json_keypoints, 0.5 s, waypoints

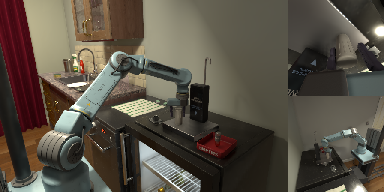R 670 37 85, 0 -1 -100, -77 64 0, 51. Base. Camera -49 -628 474, 56 78 -28, 81 -59 -4
{"arm": {"points": [669.9, 38.0, 205.2, 697.1, 14.6, 85.4, 642.7, 59.6, 85.0]}, "base": [0.0, 0.0, 0.000]}

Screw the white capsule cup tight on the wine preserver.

{"arm": {"points": [679.3, 51.7, 206.8, 714.9, 51.0, 86.9, 644.2, 49.7, 86.7]}, "base": [0.1, 0.0, 0.000]}
